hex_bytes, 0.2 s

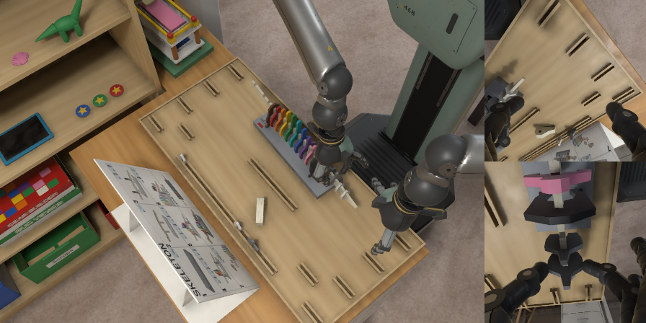R 178 1142 562, 15 97 -18, 82 -2 58, 36, tips 0 -28 144, 23 78 145, 0 27 146, -23 80 144. L 250 1057 393, -17 98 4, -21 0 -98, 93, tips 0 56 145, 23 -102 129, 0 -54 147, -23 -102 129. Base. Camera 1258, -5 88 47, 100 5 0

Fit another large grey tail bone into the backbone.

8097FC836800800800D3A800800800800800800800800800800800800800800800800800800416800800800800800800800800800800800800800800800
